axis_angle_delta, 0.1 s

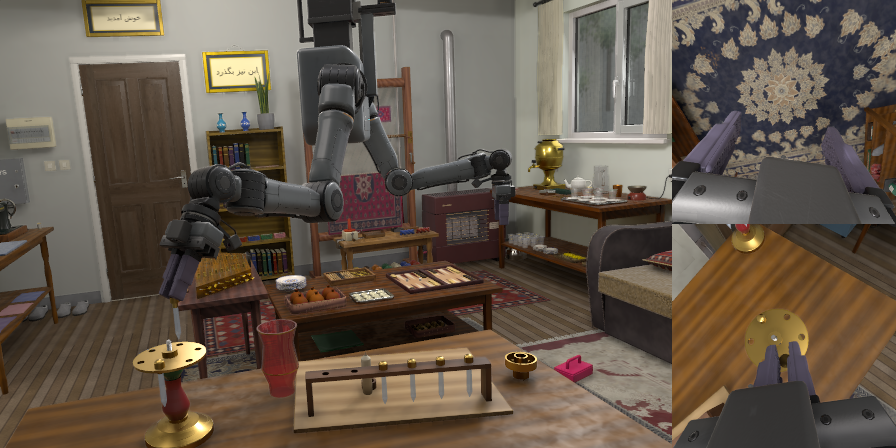R -192 -867 1088, -21 -56 -80, -93 36 0, 13. L 525 228 995, 0 0 -100, 0 -100 0, 94. Base. Camera 216 -1709 1340, -14 98 -17, 99 13 -6

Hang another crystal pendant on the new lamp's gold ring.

right position: -0.5 -1.1 0.1; gripper: 0.0
left position: 0.0 0.0 0.0
base: 0.0 0.0 0.0
